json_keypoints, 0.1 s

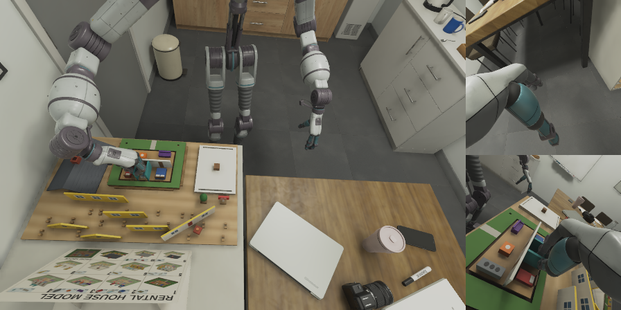R 499 -503 835, 2 7 -100, 20 98 8, 0, tips 22 47 153, 34 67 155, 10 67 154. L 304 390 620, -14 -9 -99, -99 -3 15, 119, tips 22 14 152, 30 -130 154, 6 -130 154. Base. Camera 964 -267 1661, -49 17 -85, 20 98 8
{"right": {"points": [495.8, -511.7, 954.9, 496.6, -512.6, 834.5, 500.7, -493.1, 836.0], "thumb": [22.0, 46.7, 152.5], "index": [33.5, 67.1, 154.6], "middle": [10.1, 67.0, 154.2]}, "left": {"points": [320.8, 401.1, 738.6, 234.9, 388.2, 630.5, 372.3, 392.4, 610.2], "thumb": [21.5, 13.6, 151.9], "index": [29.9, -129.6, 153.6], "middle": [5.8, -130.1, 154.5]}, "base": [0.0, 0.0, 0.000]}

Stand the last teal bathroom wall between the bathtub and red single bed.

{"right": {"points": [496.7, -512.7, 954.8, 497.7, -513.3, 834.4, 501.7, -493.8, 836.0], "thumb": [22.5, 49.6, 151.6], "index": [33.1, 66.1, 154.1], "middle": [10.0, 65.5, 153.7]}, "left": {"points": [321.1, 401.2, 738.7, 235.2, 388.3, 630.7, 372.6, 392.4, 610.3]}}
